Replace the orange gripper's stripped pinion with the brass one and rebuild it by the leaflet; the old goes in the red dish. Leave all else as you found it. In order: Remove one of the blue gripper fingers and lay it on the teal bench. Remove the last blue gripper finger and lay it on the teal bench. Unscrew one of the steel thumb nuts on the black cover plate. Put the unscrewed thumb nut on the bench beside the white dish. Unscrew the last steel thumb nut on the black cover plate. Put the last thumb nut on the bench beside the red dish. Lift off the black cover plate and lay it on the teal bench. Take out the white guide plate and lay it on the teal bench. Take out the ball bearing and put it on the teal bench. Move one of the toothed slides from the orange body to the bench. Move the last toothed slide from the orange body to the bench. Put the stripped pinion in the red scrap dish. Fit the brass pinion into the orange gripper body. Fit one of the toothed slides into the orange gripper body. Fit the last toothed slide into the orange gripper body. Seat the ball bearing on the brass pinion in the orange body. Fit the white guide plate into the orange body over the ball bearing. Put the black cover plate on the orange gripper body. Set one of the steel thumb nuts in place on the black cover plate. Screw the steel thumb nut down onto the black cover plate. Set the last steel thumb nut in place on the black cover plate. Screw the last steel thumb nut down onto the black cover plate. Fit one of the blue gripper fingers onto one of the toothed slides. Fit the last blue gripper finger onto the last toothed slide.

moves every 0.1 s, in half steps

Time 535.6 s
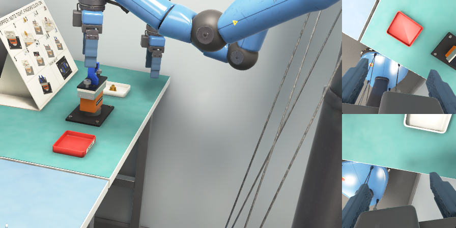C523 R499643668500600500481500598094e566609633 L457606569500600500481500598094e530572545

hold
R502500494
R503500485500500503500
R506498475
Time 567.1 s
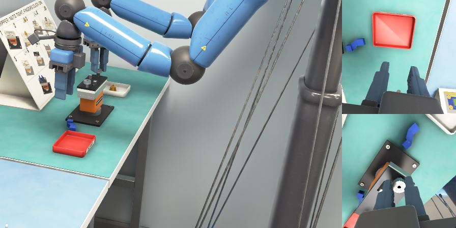C523 R456638643500600500573500568020e533596654 L442632568497600500473499404032e519599560

R500500500500384500500
R500500500500382500500
R500500500500382500500
R500500500500384500500
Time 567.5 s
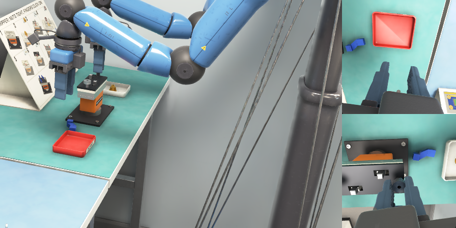C523 R456638643500600500504500600020e534596654 L442632568497600500473499404032e519599560

R500500500500384500500
R500500500500382500500
R500500500500382500500
R500500500500384500500
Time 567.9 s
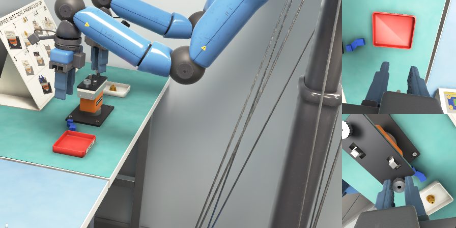C523 R456638643500600500417500556020e534596654 L442632568497600500473499404032e519599560

R500500500500384500500
R500500500500382500500
R500500500500382500500
R500500500500384500500
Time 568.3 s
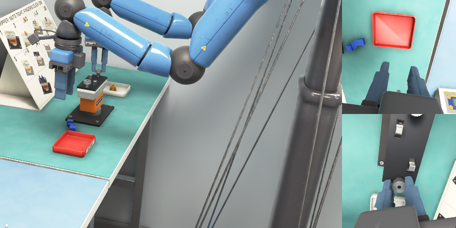C523 R456638643500600500402500481020e534596654 L442632568497600500473499404032e519599560

R500500500500384500500
R500500500500384500500
R500500500500384500500
R500500500500390500500
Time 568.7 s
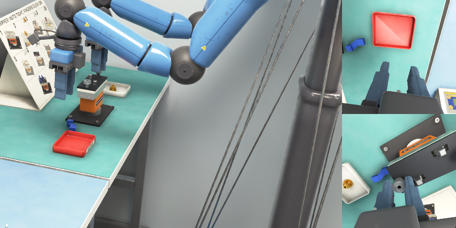C523 R456638643500600500463500407020e534596654 L442632568497600500473499404032e519599560

R500500500500432500500
R500500500500476500500
hold
hold
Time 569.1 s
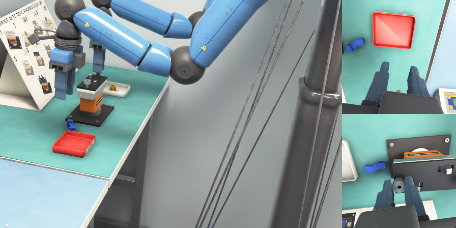C523 R456638643500600500493500400020e534596654 L442632568497600500473499404032e519599560

R500500500500502500510
R500500500500502500507
hold
hold
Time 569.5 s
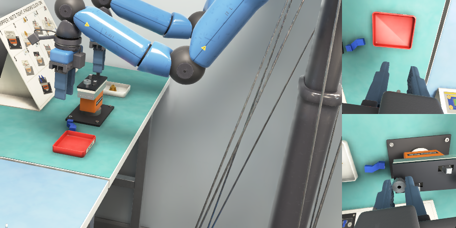C523 R456638643500600500492500400029e533596654 L442632568497600500473499404032e519599560

hold
hold
R500500500500508500500
R500500500500548500500
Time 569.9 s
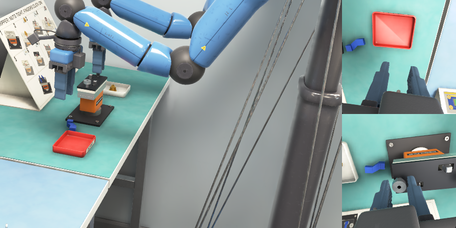C523 R456638643500600500489500401027e533596654 L442632568497600500473499404032e519599560

R501498498500594500500
R503498500500614500500
R502500501500616500500
R500500500500616500500
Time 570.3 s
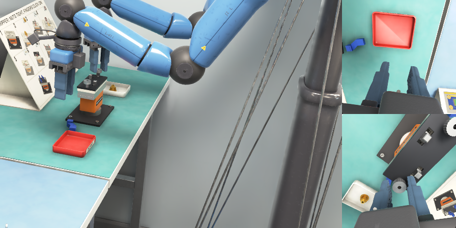C523 R456638643500600500415500447027e534596654 L442632568497600500473499404032e519599560

R500500500500616500500
R500498500500616500500
R500498500500618500500
R500500500500618500500
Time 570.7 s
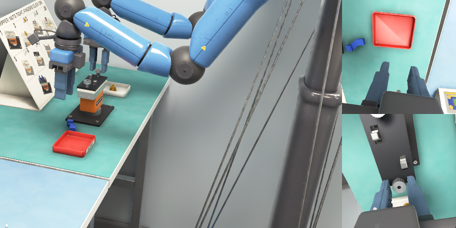C523 R456638643500600500406500533027e534596654 L442632568497600500473499404032e519599560

R500500500500616500500
R500500500500616500500
R500498500500618500500
R502498501500618500500
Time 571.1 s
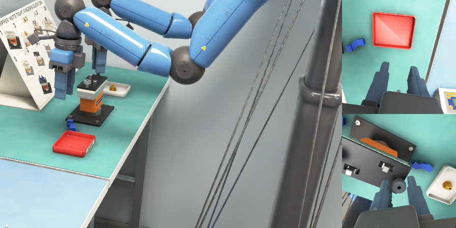C523 R456638643500600500467500594027e534596654 L442632568497600500473499404032e519599560

R502500501500616500500
R500500500500616500500
R500500500500618500500
R501500498500616500500
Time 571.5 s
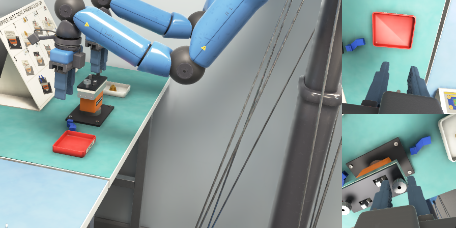C523 R456638643500600501553499585027e533596654 L442632568497600500473499404032e519599560

R501500498500616500500
R500498500499618502500
R502498501499618502500
R502500501500616500500
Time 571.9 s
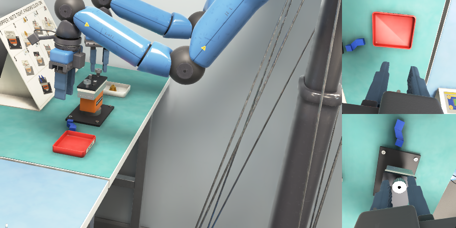C523 R456638643500600500599500512027e534596654 L442632568497600500473499404032e519599560

R500500500500608500500
R500500500500568500500
hold
hold
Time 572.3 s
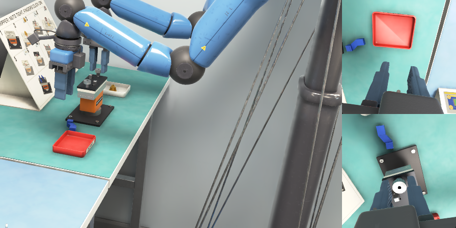C523 R456638643500600500596500471027e533596654 L442632568497600500473499404032e519599560

hold
R500498500500500500473
hold
hold
hold
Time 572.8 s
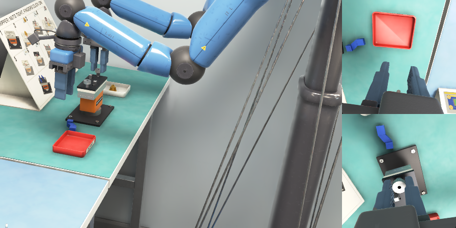C523 R456638643500600500596500471021e533596654 L442632568497600500473499404032e519599560

hold
hold
R500500500500474500500
R500500500500426500500
R500500500500394500500
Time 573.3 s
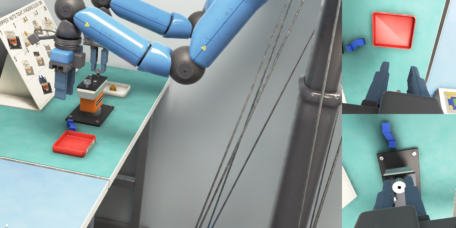C523 R456638643500600500600500497021e533596654 L442632568497600500473499404032e519599560

R500500500500384500500
R500500500500382500500
R500500500500382500500
R500500500500384500500
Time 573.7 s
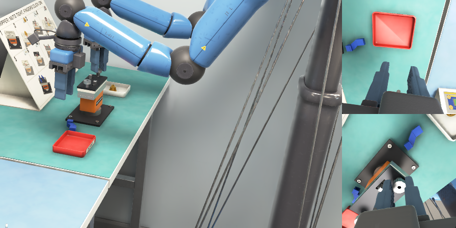C523 R456638643500600500565500576021e533596654 L442632568497600500473499404032e519599560

R500500500500384500500
R500500500498382499500
R500500500498382499500
R500500500500384500500
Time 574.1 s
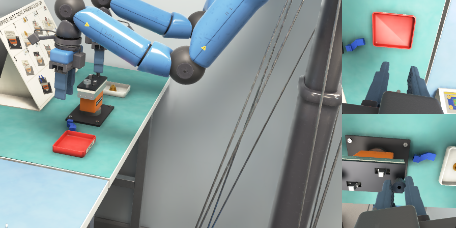C523 R456638643500600500481500598021e533596654 L442632568497600500473499404032e519599560

R500500500500384500500
R500500500500384500500
R500500500500382500500
R500500500500382500500
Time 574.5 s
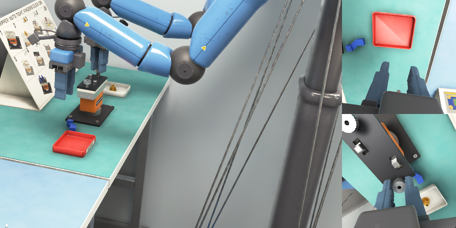C523 R456638643500600500412500547021e533596654 L442632568497600500473499404032e519599560

R500500500500384500500
R500500500498384499500
R500500500498382499500
R500500500500382500500
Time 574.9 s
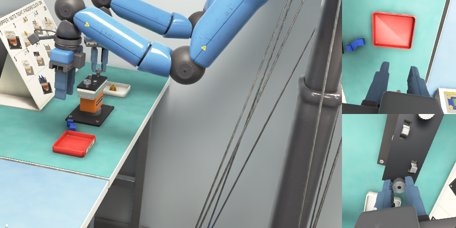C523 R456638643500600500408500460021e533596654 L442632568497600500473499404032e519599560

R500500500500384500500
R500500500500384500500
R500500500500382500500
R500500500500410500500
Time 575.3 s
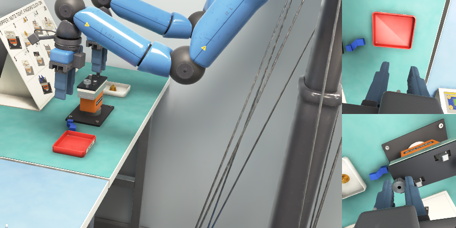C523 R456638643500600500474500403021e533596654 L442632568497600500473499404032e519599560

R500500500500458500500
hold
hold
R500500500500500500510
R500500500500500500507
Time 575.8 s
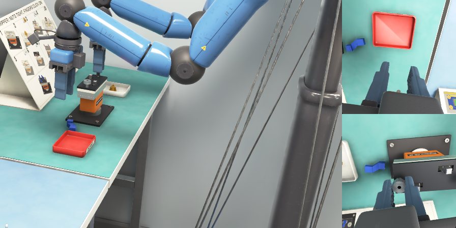C523 R456638643500600500492500400021e533596654 L442632568497600500473499404032e519599560

hold
hold
R500500500500508500500
R500498500500550500500
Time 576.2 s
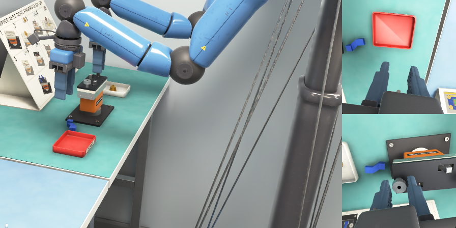C523 R456638643500600500490500401028e533596654 L442632568497600500473499404032e519599560

R500498500500594500500
R500500500500612500500
R500500500500616500500
R502500501500618500500
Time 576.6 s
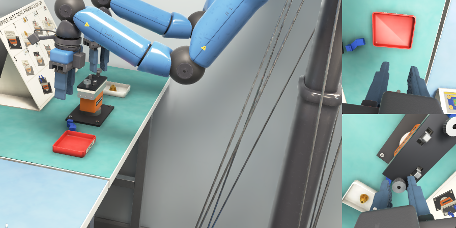C523 R456638643500600499415500447028e533596654 L442632568497600500473499404032e519599560

R502500501500618500500
R500500500500618500500
R500498500501616498500
R501498498501616498500
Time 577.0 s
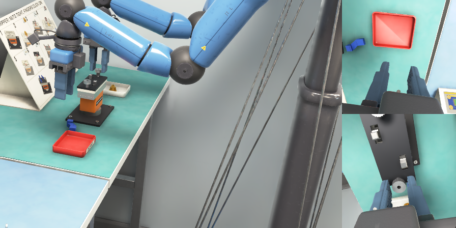C523 R456638643500600500406500533028e533596654 L442632568497600500473499404032e519599560

R501498498500616500500
R500500500500616500500
R500500500500618500500
R500500500500618500500
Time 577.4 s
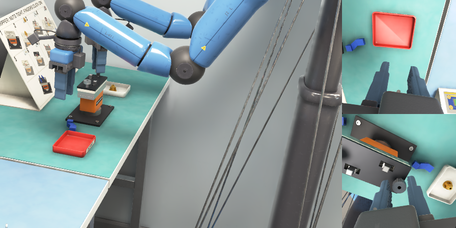C523 R456638642500600500467500594028e533596654 L442632568497600500473499404032e519599560

R502500501500616500500
R502498501500616500500
R500498500500618500500
R500500500500616500500
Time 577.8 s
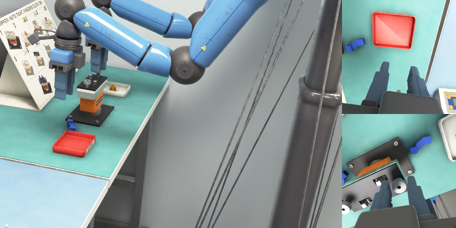C523 R456638643500600500553500585028e533596654 L442632568497600500473499404032e519599560

R500500500500616500500
R500500500500618500500
R500498500500618500500
R501498498500616500500
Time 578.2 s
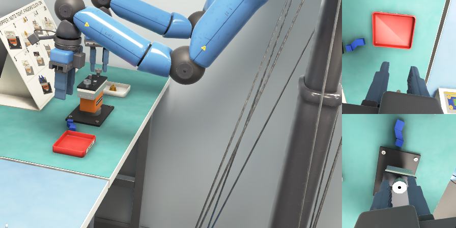C523 R456638643500600500599500511028e533596654 L442632568497600500473499404032e519599560

R501500498500608500500
R500500500500568500500
hold
hold
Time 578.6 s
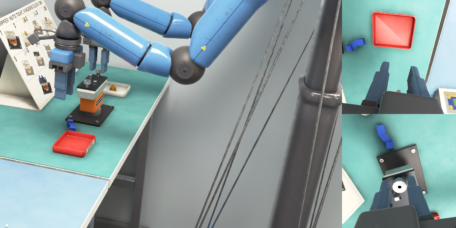C523 R456638643500600500596500471028e533596654 L442632568497600500473499404032e519599560

hold
R502500501500500500472
hold
hold
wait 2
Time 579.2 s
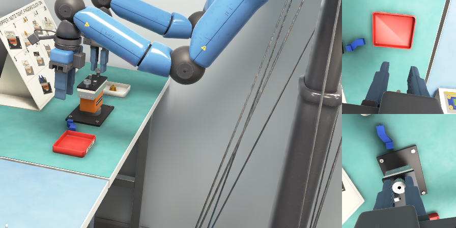C523 R456638643500600500596500471020e533596654 L442632568497600500473499404032e519599560

hold
R500498500500474500500
R500498500500426500500
R500498500500394500500
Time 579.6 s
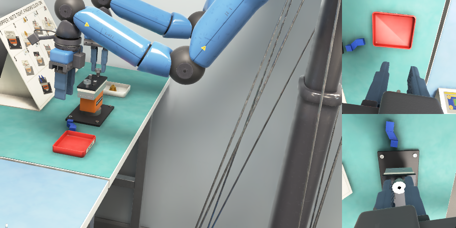C523 R456638643500600500600500507020e533596654 L442632568497600500473499404032e519599560

R500498500500384500500
R501498498500382500500
R501498498500384500500
R501498498500384500500
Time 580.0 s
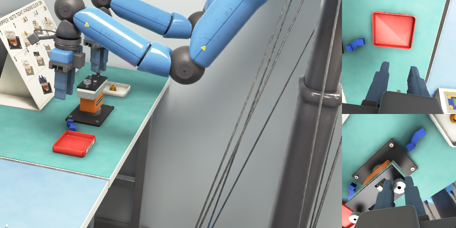C523 R456638643500600500557500582020e533596654 L442632568497600500473499404032e519599560

R500498500500382500500
R500498500500382500500
R500498500500384500500
R500498500500384500500
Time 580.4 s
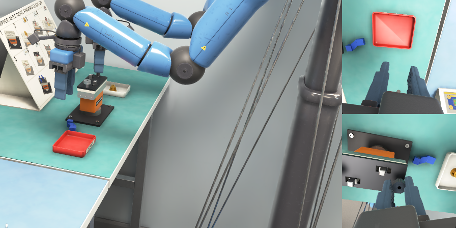C523 R456638643500600500471500596020e533596654 L442632568497600500473499404032e519599560

R500498500500382500500
R500498500500382500500
R500498500500384500500
R500498500500384500500
